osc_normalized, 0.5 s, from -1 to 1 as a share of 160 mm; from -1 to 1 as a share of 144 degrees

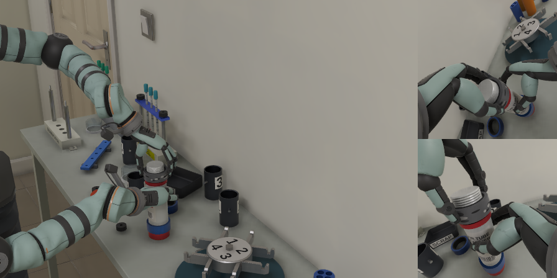R 479 -39 936, 24 83 -50, 96 -27 0, 41, tips 13 13 104, 17 67 105, 4 67 105. L 480 -33 999, 0 0 -100, -93 36 0, 51, tips 13 -9 105, 18 -72 105, 3 -72 105. Base. Camera 131 -1403 1712, 31 86 -41, 94 -34 -2

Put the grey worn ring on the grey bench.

[0.000, -0.002, 0.000, 0.000, 0.000, 0.000, 0.35, 0.000, 0.000, 0.000, 0.000, 0.000, 0.000, 0.000, 0.000, 0.000, -0.034, 0.110, 0.252, 0.000, 0.000, -0.013, 0.11, 0.000, 0.000, 0.000, 0.000, 0.000, 0.000, 0.000, 0.000, 0.000, 0.000, 0.000, 0.000]
